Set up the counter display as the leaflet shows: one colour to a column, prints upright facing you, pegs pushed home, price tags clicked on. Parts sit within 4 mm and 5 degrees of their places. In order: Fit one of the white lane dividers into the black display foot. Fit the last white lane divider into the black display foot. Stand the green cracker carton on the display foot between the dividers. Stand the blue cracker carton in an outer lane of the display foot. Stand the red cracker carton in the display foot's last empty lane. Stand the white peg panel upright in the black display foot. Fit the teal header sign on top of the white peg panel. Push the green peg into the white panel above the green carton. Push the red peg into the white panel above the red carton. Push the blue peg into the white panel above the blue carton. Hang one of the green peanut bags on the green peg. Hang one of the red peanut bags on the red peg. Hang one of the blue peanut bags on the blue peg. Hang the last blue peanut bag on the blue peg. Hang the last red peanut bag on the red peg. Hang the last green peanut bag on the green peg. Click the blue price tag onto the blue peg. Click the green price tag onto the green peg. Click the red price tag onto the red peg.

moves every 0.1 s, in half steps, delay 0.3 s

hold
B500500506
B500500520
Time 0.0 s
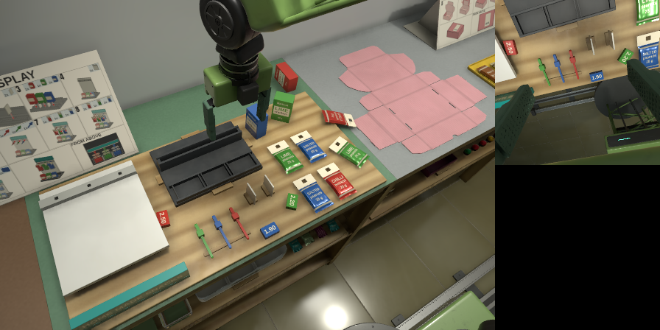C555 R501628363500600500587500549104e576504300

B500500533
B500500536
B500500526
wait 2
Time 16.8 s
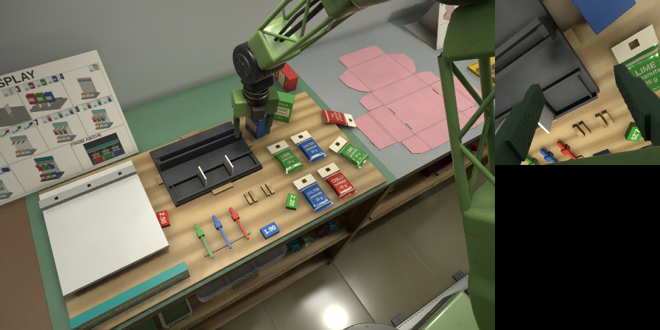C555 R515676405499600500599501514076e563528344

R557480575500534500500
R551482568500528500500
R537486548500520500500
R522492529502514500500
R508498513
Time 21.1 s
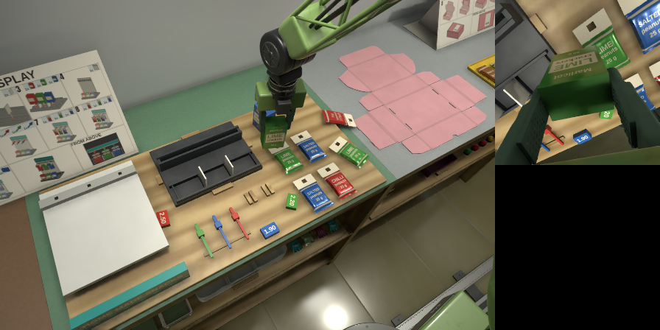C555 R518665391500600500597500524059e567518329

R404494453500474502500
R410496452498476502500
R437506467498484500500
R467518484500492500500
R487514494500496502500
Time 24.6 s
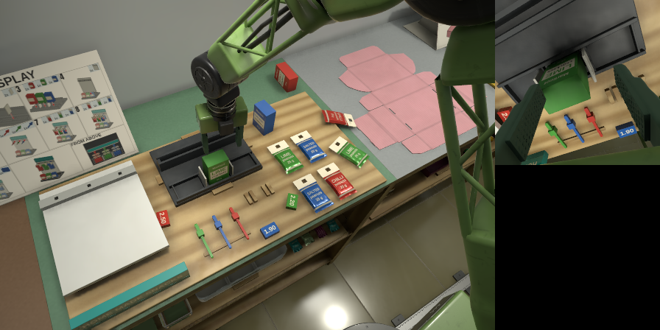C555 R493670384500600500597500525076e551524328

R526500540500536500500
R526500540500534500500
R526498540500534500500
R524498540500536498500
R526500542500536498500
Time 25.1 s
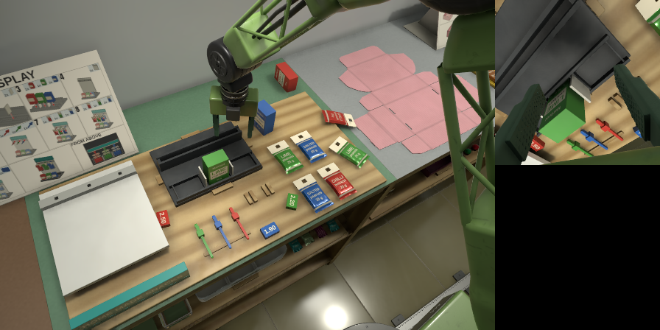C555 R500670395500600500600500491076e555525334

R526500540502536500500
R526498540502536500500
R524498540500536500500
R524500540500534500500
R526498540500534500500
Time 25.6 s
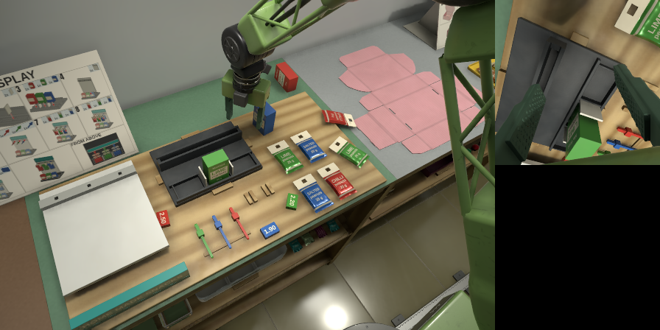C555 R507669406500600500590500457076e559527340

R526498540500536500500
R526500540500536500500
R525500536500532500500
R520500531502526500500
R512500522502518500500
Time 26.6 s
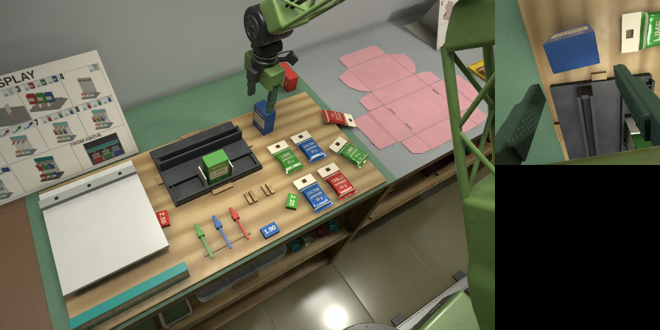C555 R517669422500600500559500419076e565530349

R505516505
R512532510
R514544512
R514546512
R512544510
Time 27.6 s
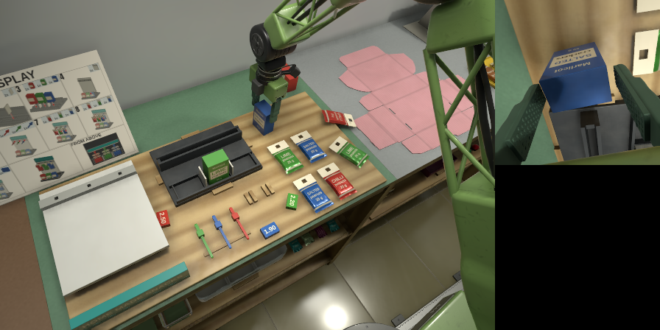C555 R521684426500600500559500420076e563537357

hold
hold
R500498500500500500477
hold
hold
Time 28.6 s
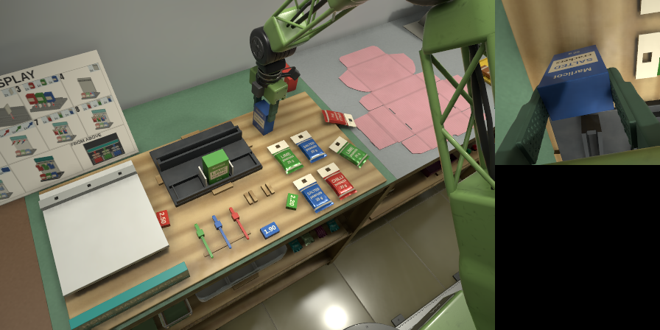C555 R521684426500600500559500420059e563537358

R489466476500472500500
R486472470500466500500
R488474468500464500500
R488474468500462500500
R486472468500462500500
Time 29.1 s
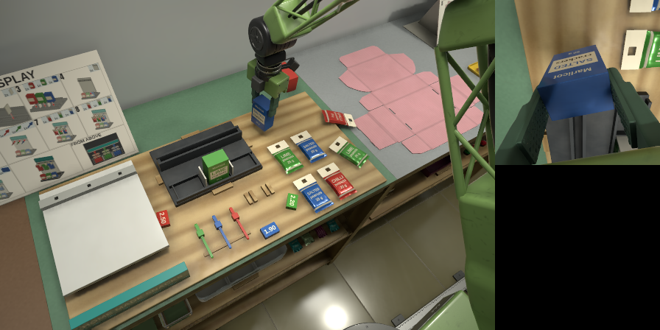C555 R519674421500600500574500433059e565531350

R486474468498464500500
R488474468498464500500
R488474468500464500500
R486478468500464500500
R486482468500464500500
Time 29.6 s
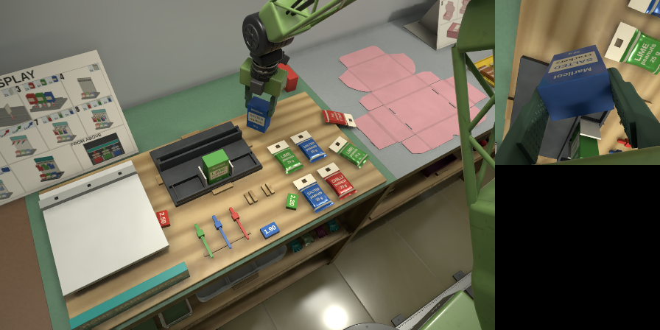C555 R516667412500600500593500463059e565525342

R488484466500464500500
R485490462500464500500
R483496461500464500500
R485500462500464500500
R485502460498464498500
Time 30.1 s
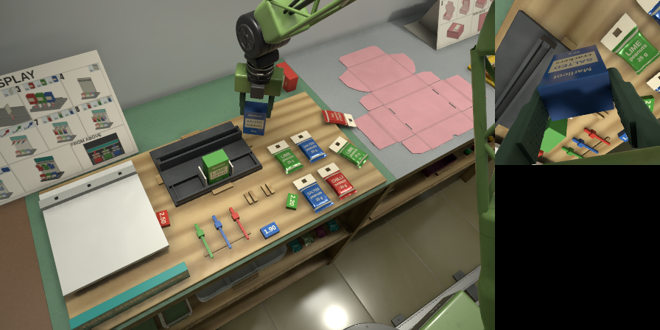C555 R512663402500600500600500497059e565521335

R485502460498464498500
R483502461500462500500
R485502460500462502500
R485504462500466500500
R489512474500476500500
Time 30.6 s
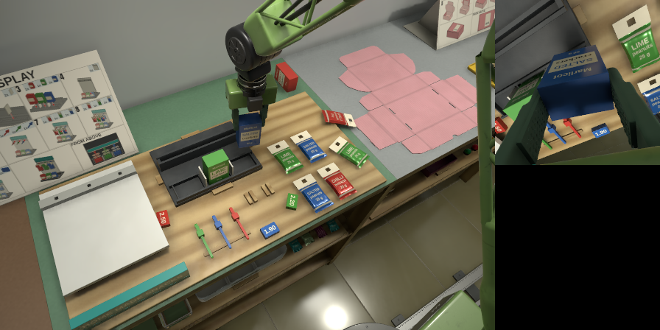C555 R507663390500600500594500535059e562519329

R493520485500488500500
R499516496
R500506500500498500500
hold
R500500500
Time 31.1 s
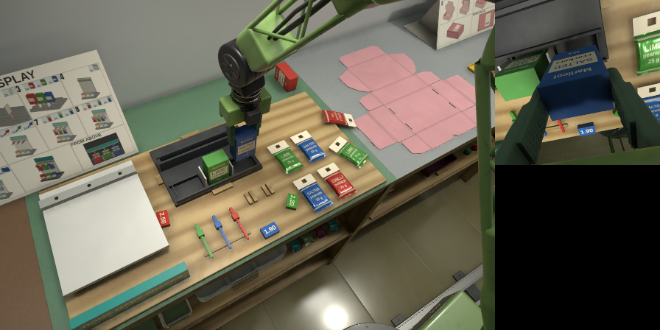C555 R505666385500600500587500549059e560519327

hold
R500506500
R500518500
R498532500
R498540500
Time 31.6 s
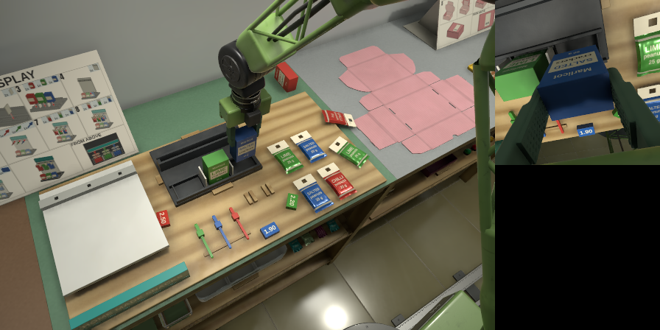C555 R505667385500600500587500550059e560520327

R498542500
R500538498
R500532498
R500522500
R500514500
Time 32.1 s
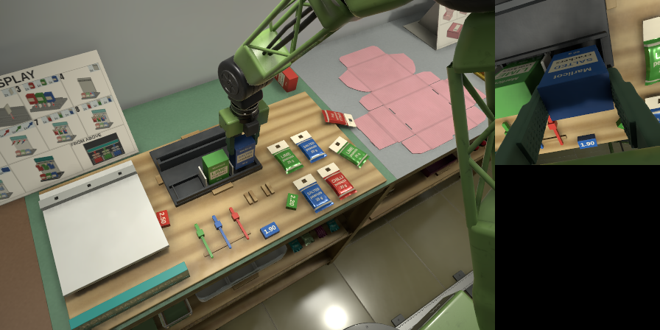C555 R505677385500600500587500550059e555524332

R500510500
hold
hold
R500502500500500500513
hold
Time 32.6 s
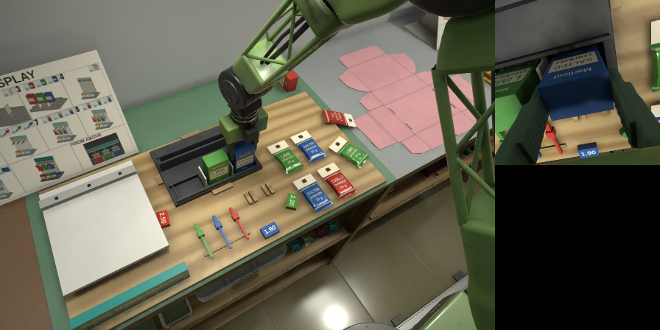C555 R505681385500600500587500550059e553526333

hold
hold
R500490500
R500474500
R503458508
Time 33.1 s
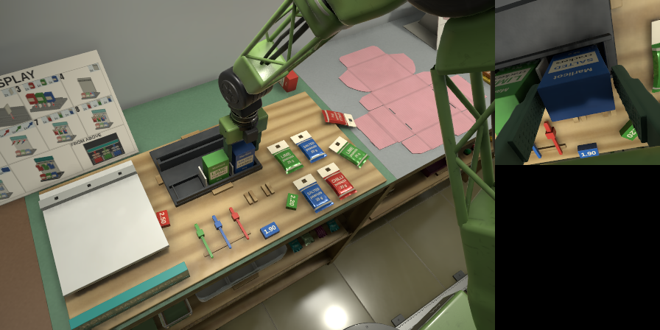C555 R505681385500600500587500550072e553526333

R508450521
R518460541
R529482568
R536498587
R541502592500502500500
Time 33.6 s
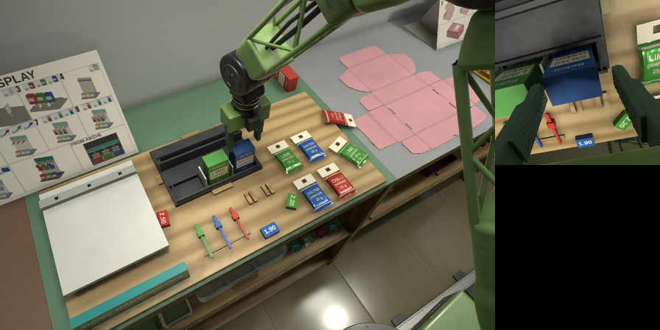C555 R507671390500600500587500550072e559522331

R542502594500502500486
R540504594
R540504594
R539502592
R540504594
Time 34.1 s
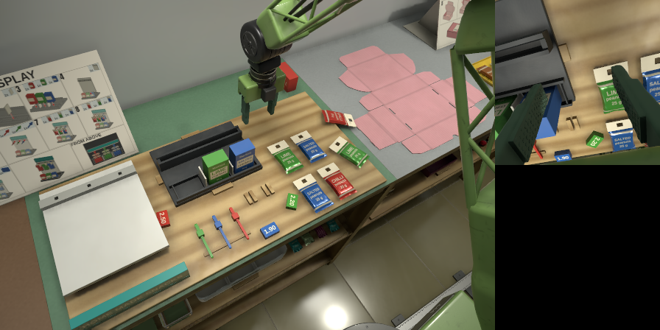C555 R518671415500600499587500549061e565528346

R540504594
R542504594
R541504592502502500500
R539504592
R539504592
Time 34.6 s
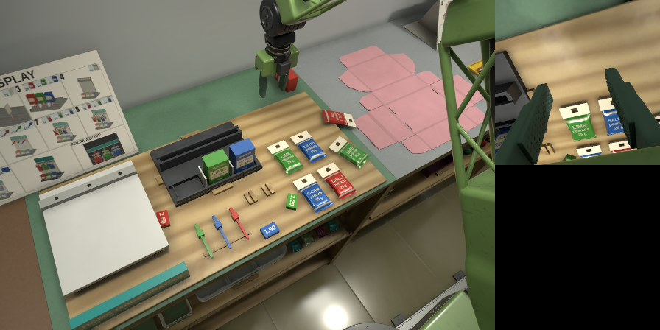C555 R529672441500600499587500549058e571536361

R539510590
R537520589
R536534583
R532544575
R525540558
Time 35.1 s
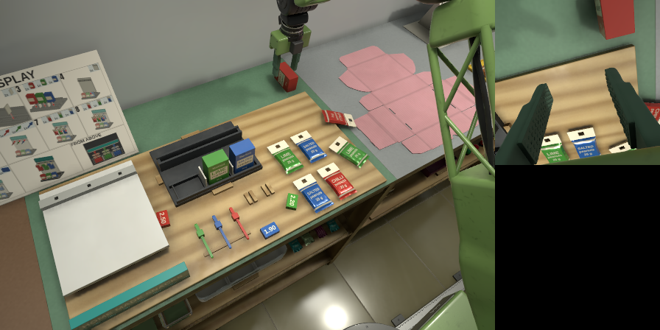C555 R539674466500600500588500548058e576548376

R515530538
R508516521
hold
R502500502
hold
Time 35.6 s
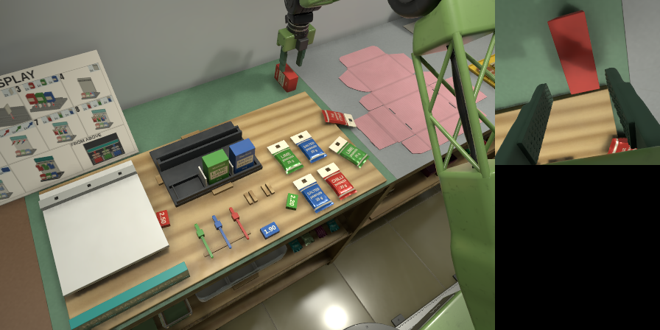C555 R545683480500600500588500548058e578559387

hold
R497516505
R492532512500502500500
R491548516
R493550516
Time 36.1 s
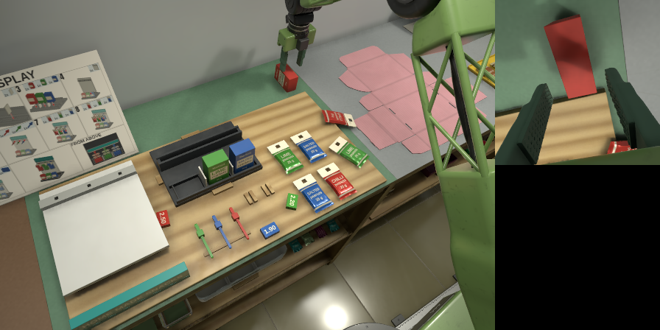C555 R545684480500600500588500548058e578560388

R494546513
R494540509
R497526505
R498516502
R500508502
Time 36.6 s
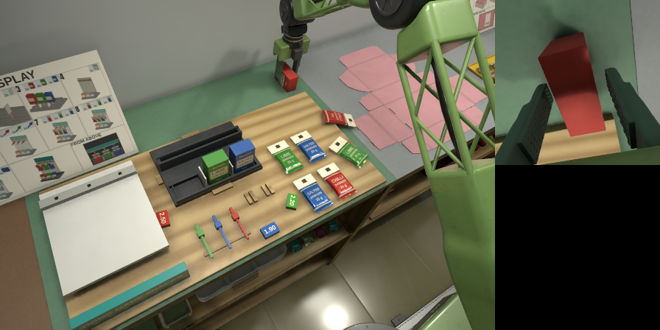C555 R543697484500600500588500547058e576569394

hold
R500500500
hold
R500500500500500500473
R500500500
hold
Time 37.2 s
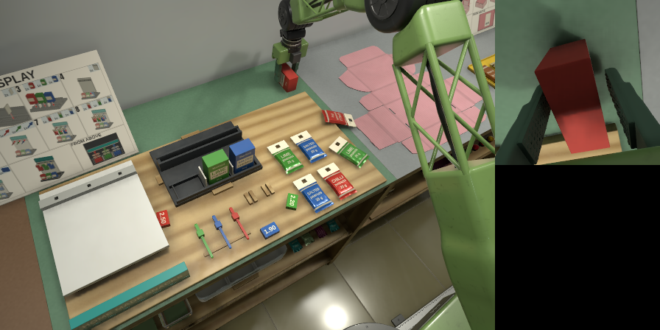C555 R543699485500600500588500547058e575571394

hold
hold
hold
R500496498
R499478496500498500500
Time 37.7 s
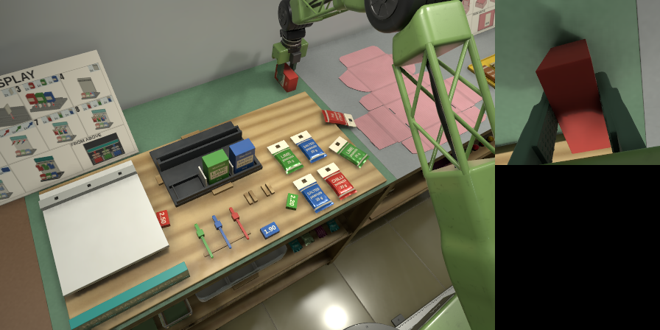C555 R543699485500600500588500547037e575571394

R499462492500494500500
R496466476500482500500
R492484459500472500500
R491492449500466500500
R492494447500464500500
R492496447498464500500
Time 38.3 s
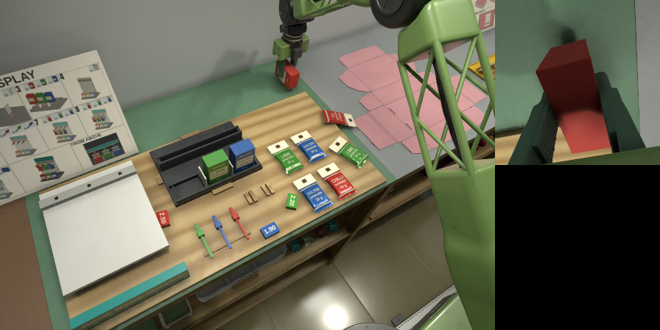C555 R542693479500600500581500558037e575564390

R492496447498464500500
R490496447500464500500
R490494447500464500500
R490496447500464498500
R492496447500464498500
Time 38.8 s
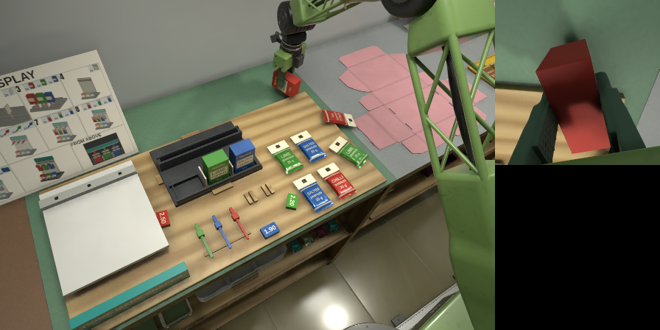C555 R540692465500600500556500583037e574555382

R492494447498464500500
R493496448498464500500
R492496447500464500500
R490496447500464500500
R492502459500470500500
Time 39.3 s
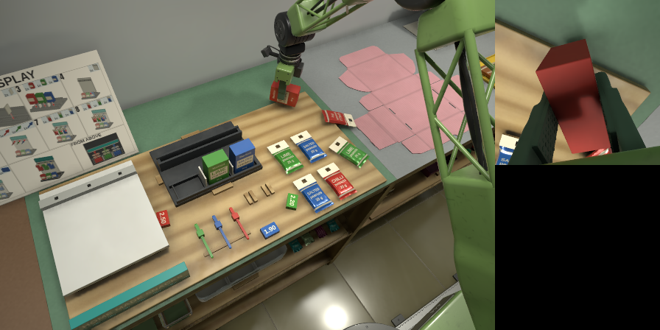C555 R538691451500600500528500596037e572547374

R495510470498480500500
R499518482498488500500
R499522492
R500520498
R500512500
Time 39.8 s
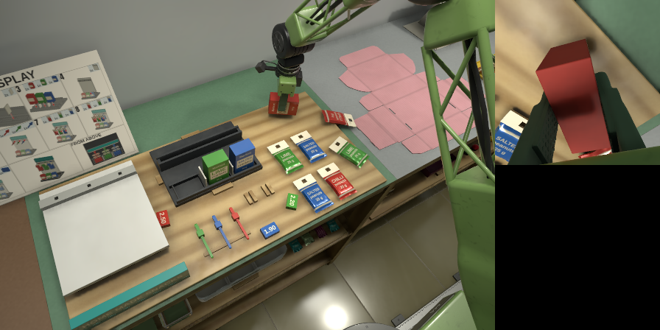C555 R536692440500600500502500600037e570544369

R500504500
hold
hold
R500500500500500500515
hold
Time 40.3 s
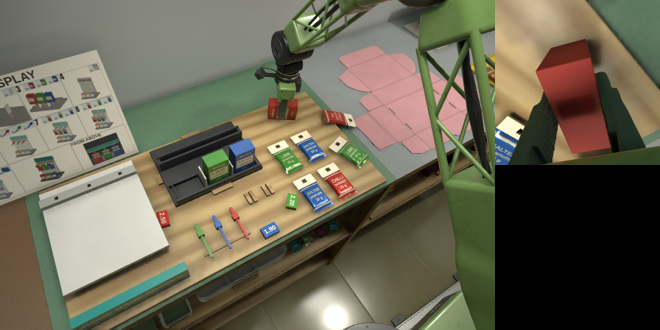C555 R536695440500600500500500600037e569545371

hold
hold
R500500500500500498500
R500500500501500492500
R498500500499500484500
R498500500500500476500
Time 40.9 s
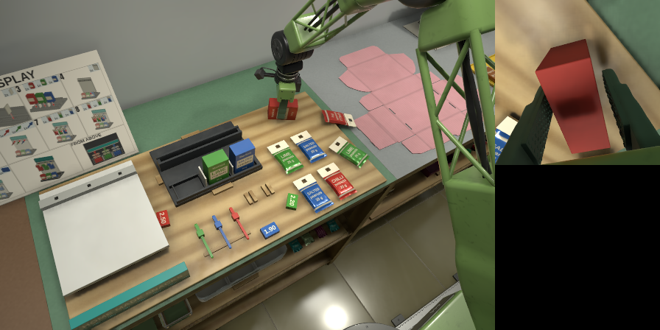C555 R536695440500600500500500600052e569546371

R500502502500500467500
R500502500501500463500
R498502500501500461500
R498498500499500462500
R500500500499500462500
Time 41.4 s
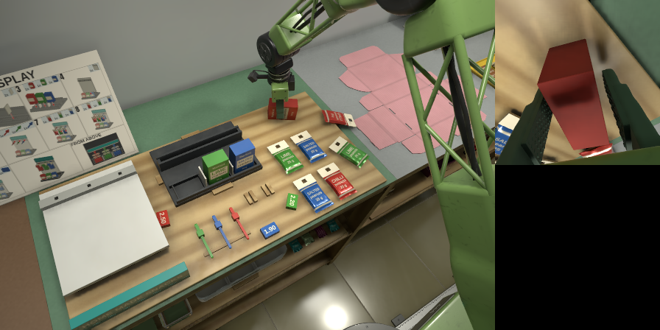C555 R536695440521598500500500600052e560550370

R500500500501498463500
R498498500501498463500
R496496501499500462500
R496496501499500462500
R496496499499500462500
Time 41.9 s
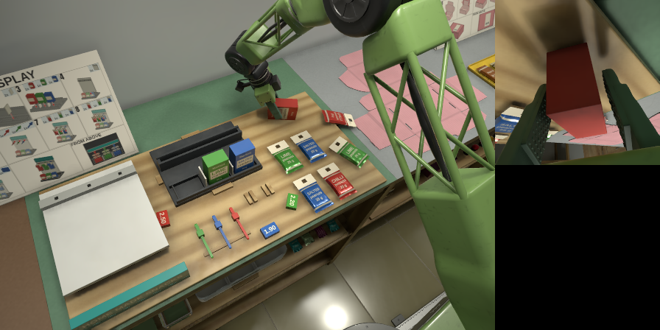C555 R535695440553585500500500600052e546561372

R498496498499500462500
R496496501499500464500
R496494501501500471500
R498498500500500480500
R500498498500500488500
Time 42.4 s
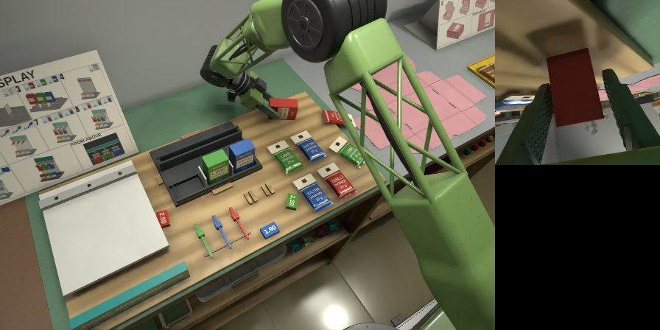C555 R534694440579561500500500600052e534575375

hold
R500500500
hold
hold
R500500500500500500479
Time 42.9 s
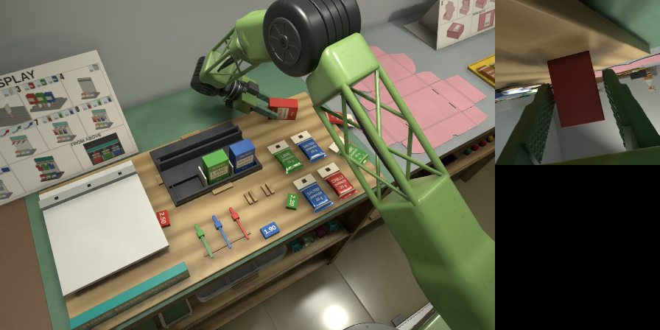C555 R534693440586550500500500600052e530580375

hold
hold
hold
hold
hold
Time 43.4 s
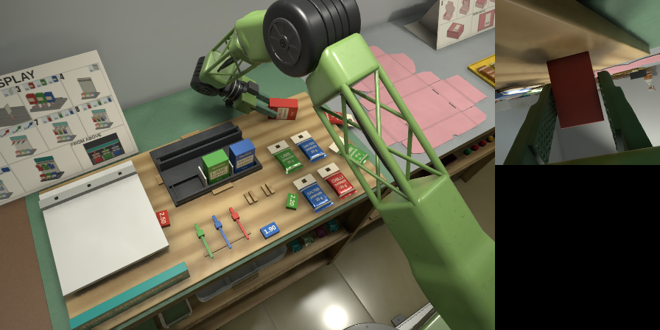C555 R534693440586550500500500600037e530580375

R500486498
R500462498
R495438495498498509500
R488424490494494521500
R483414485491492530500
R481414483492492534500
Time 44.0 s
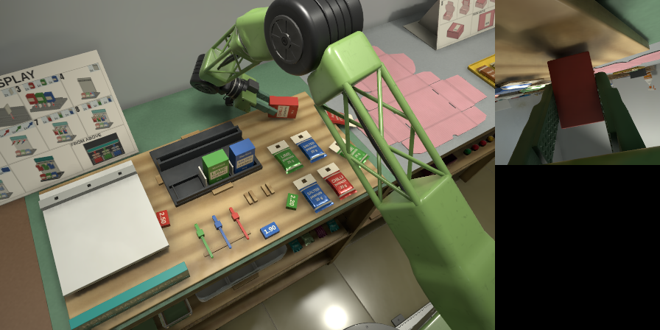C555 R534688439586551500500500600037e532574373

R481416483492492534500
R478414482490492534500
R473424474490492534500
R467438465492492534500
R459454455492490532500
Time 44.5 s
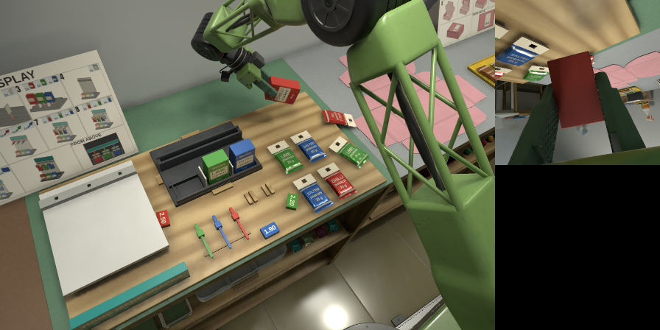C555 R528662435565576501490507599037e545549359

R449470444490490532500
R441486434490492534500
R437496424490492534500
R433502421490492534500
R431504421490492534500
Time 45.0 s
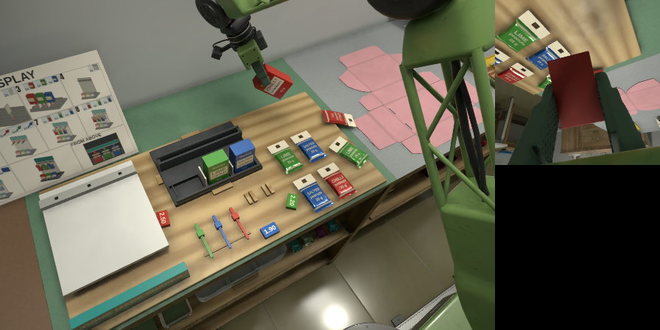C555 R517651423542591499479511597037e554533345

R432504419490492534500
R432502417490492534500
R432500417490492534500
R432500417490492534500
R432500419490492534500
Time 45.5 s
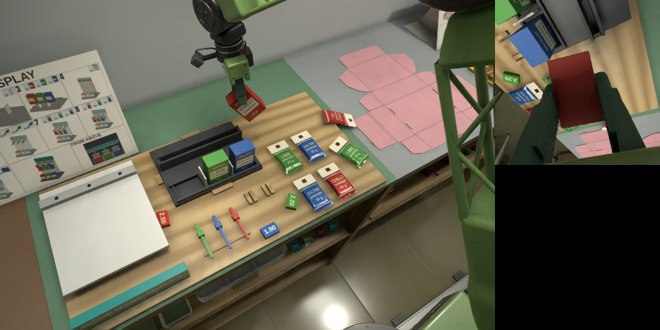C555 R499652401511599493468510594037e556524333

R432502419490490534500
R437508422490490534500
R443520431490492534500
R450536440490492532500
R456552447491492530500
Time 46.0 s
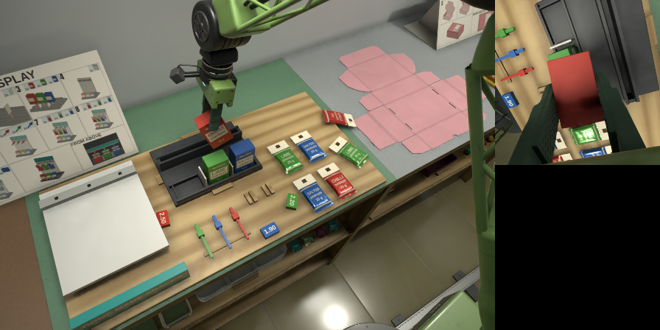C555 R481652379481597484457506590037e557519324

R467556463492494524500
R482550481495498515500
R494534491
hold
R500504498500498500500
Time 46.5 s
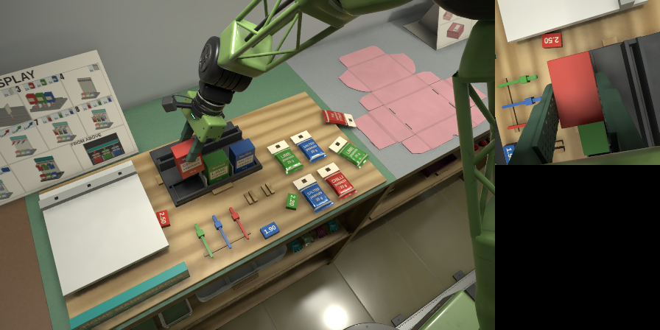C555 R469664365457587475451500587037e552523327

hold
hold
R500508500
R500518500
R500532500
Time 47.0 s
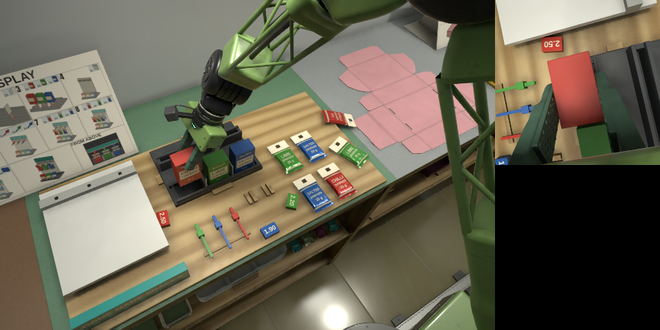C555 R469666364457587475450500587037e551524328

R500542500
R500544500
R500540500
R500530500
R500524500
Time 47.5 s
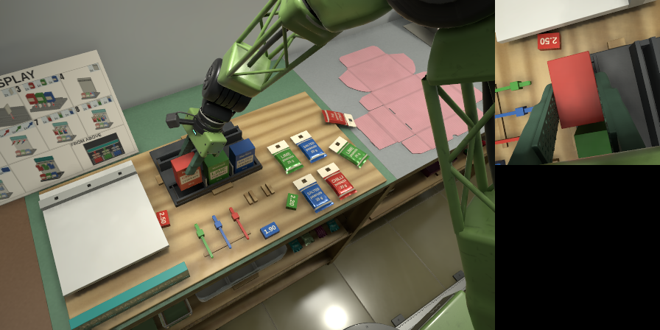C555 R469675364457587475450500587037e547528331

R502516500
R500508500
hold
hold
R500500500
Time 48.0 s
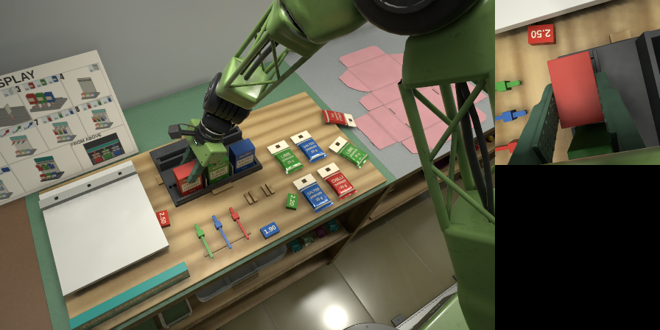C555 R469680364456586475450500587037e545531334

hold
hold
hold
R500500500500500500513
hold
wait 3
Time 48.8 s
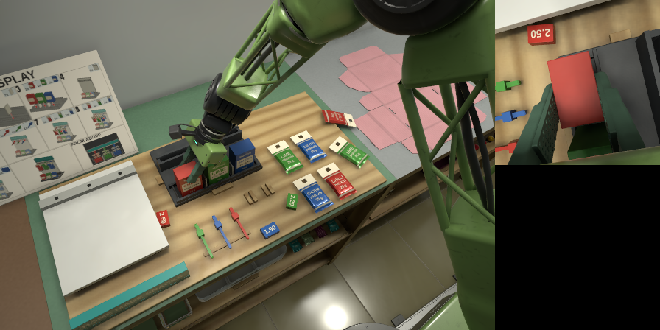C555 R469680364457587475450500587037e545531334

hold
hold
hold
R502496502
R507486507
R514470512500502500500
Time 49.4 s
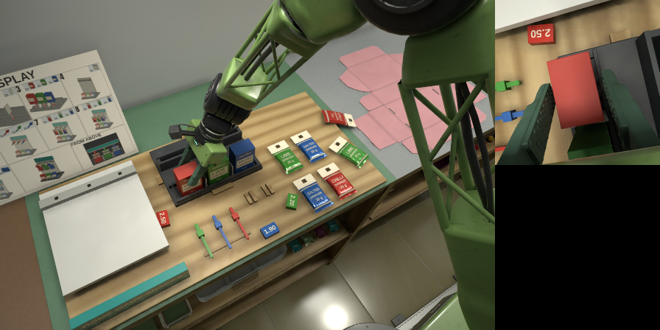C555 R469680364457587475450500587050e545531334

R520454519500504498500
R519446527501506494500
R510450541502512487500
R499462551503518483500
R495482562505522481500
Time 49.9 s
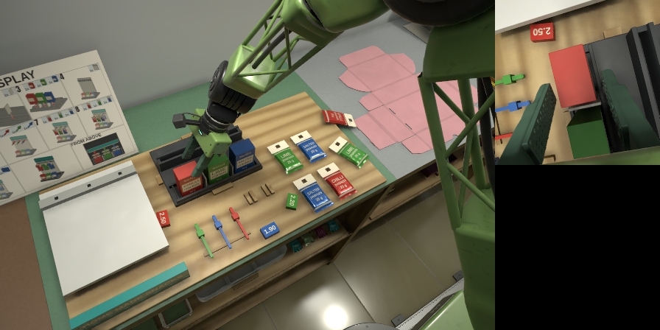C555 R473671369458587476452501588050e551526331

R495496570506522479482
R492512579506524479500
R491522583506526479500
R492524587506526477500
R493522585506524477500
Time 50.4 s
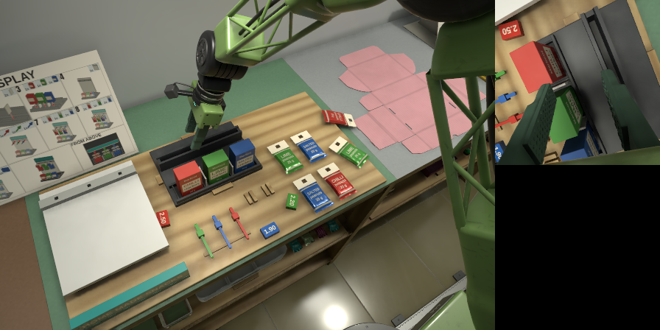C555 R472666386471595487471504596040e550528334

R493524585506524479500
R493522583506526479500
R492522579504524479500
R494518564505520481500
R496514545504514487500
